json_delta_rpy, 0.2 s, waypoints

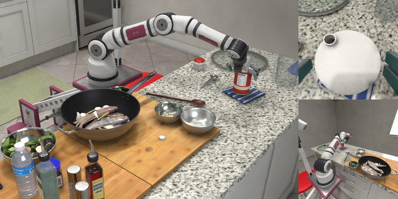R 943 324 117, -9 64 -76, 99 15 1, 120. Camera 1673 -1287 955, -55 67 -50, 77 64 2

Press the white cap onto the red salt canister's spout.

{"arm": {"position": {"x": 5.4, "y": -21.9, "z": 49.9}, "rotation": {"roll": -0.7, "pitch": 0.0, "yaw": -1.0}}}
